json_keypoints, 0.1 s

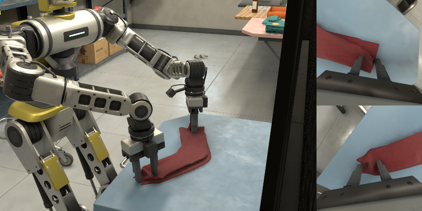R 511 -187 815, 5 7 -100, 38 92 8, 43. L 483 154 815, 5 -7 -100, -55 83 -9, 37. Camera 1049 -976 1412, -49 78 -38, 85 53 0
{"right": {"points": [505.8, -195.2, 934.5, 499.5, -215.8, 812.3, 523.3, -157.4, 817.6]}, "left": {"points": [476.7, 163.0, 934.0, 467.6, 177.8, 812.0, 498.5, 130.6, 817.1]}}

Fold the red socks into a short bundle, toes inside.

{"right": {"points": [507.1, -197.6, 928.3, 501.4, -210.5, 806.1, 521.5, -161.4, 811.7]}, "left": {"points": [477.7, 162.3, 928.8, 471.7, 170.5, 807.1, 496.7, 132.5, 811.9]}}
